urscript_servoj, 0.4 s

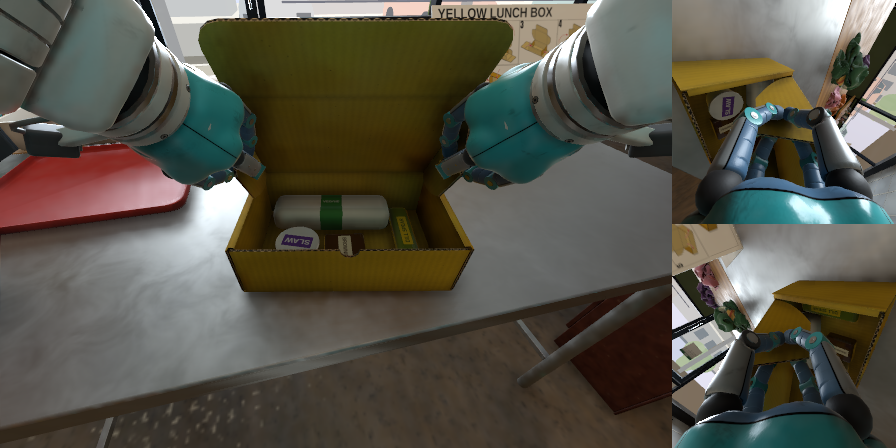R joints 68 46 -85 136 -159 91 161, 415 -130 154, 72 8 -69, -44 82 -36, 1, tips 0 -7 121, 8 0 123, 0 8 123, -8 0 122. L joints 80 40 -96 133 -155 90 173, 414 104 155, 72 -7 -69, 43 83 37, 1, tips 0 7 122, 9 0 123, 0 -8 122, -8 0 123. Torso joints 489. Base. Head 0 42. Camera 160 0 289, 74 0 -67, 0 -100 0
servoj([1.1800, 0.8003, -1.4899, 2.3678, -2.7751, 1.5889, 2.8100]) # right
rq_move(252) # right
set_thumb([0.000, -0.007, 0.121]) # right
set_index([0.008, 0.000, 0.123]) # right
set_middle([0.000, 0.008, 0.123]) # right
set_ring([-0.008, 0.000, 0.122]) # right
servoj([1.3919, 0.6916, -1.6691, 2.3174, -2.6968, 1.5794, 3.0141]) # left
rq_move(252) # left
set_thumb([0.000, 0.007, 0.122]) # left
set_index([0.009, 0.000, 0.123]) # left
set_middle([0.000, -0.008, 0.122]) # left
set_ring([-0.008, 0.000, 0.123]) # left
set_torso([0.489])
set_base([0.000, 0.000, 0.0000])
set_head([0.0016, 0.7337])

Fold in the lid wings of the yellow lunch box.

servoj([1.1598, 0.8053, -1.5093, 2.3692, -2.8106, 1.5786, 2.8104]) # right
rq_move(255) # right
set_thumb([0.000, -0.007, 0.120]) # right
set_index([0.007, 0.000, 0.123]) # right
set_middle([0.000, 0.007, 0.123]) # right
set_ring([-0.007, 0.000, 0.122]) # right
servoj([1.3316, 0.6709, -1.6616, 2.3066, -2.7672, 1.6142, 3.0044]) # left
rq_move(255) # left
set_thumb([0.000, -0.003, 0.116]) # left
set_index([-0.012, 0.001, 0.109]) # left
set_middle([0.000, 0.008, 0.112]) # left
set_ring([0.011, 0.001, 0.111]) # left
